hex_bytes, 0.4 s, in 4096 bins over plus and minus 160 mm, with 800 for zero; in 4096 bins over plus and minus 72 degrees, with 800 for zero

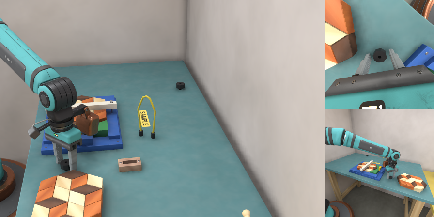R -287 737 1131, 1 100 0, -78 0 63, 52. Base. Camera 757, 0 44 90, 100 0 0

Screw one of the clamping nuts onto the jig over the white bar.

7FB8068047FE810800CA2800800800
